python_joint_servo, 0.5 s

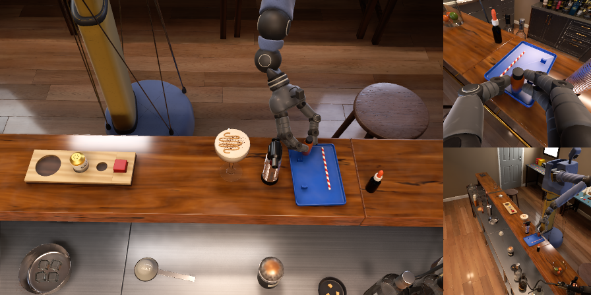R joints 107 13 118 108 18 -36 -43, 551 -980 318, 33 -74 -58, -91 -41 0, 21, tips 0 -23 177, 15 20 179, -15 21 178. Torso joints 896. Base. Camera 204 -1598 1308, 9 54 -84, 99 -15 0
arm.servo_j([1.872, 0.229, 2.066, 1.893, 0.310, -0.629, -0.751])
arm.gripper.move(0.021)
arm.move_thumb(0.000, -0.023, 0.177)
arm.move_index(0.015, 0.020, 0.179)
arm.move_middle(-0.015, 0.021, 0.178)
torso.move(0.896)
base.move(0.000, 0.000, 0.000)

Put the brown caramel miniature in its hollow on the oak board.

arm.servo_j([1.912, 0.209, 2.024, 1.921, 0.346, -0.597, -0.783])
arm.gripper.move(0.006)
arm.move_thumb(0.000, -0.012, 0.173)
arm.move_index(0.015, 0.010, 0.176)
arm.move_middle(-0.015, 0.014, 0.175)
